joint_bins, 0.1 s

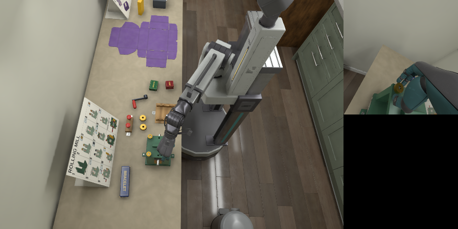R joints -59 96 62 6 -60 -10, 354 570 176, 0 -1 -100, 38 92 -1, 29, tips 15 26 122, 24 70 123, 6 70 123, -8 30 75, -17 31 65. Torso joints 704. Base. Camera 420 961 1370, -7 -47 -88, -100 3 6

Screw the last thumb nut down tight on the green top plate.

134 127 141 152 111 79 78 128 128 128 128 128 128 128 127 128 127 129 129 128 128 130 128 128 128 128
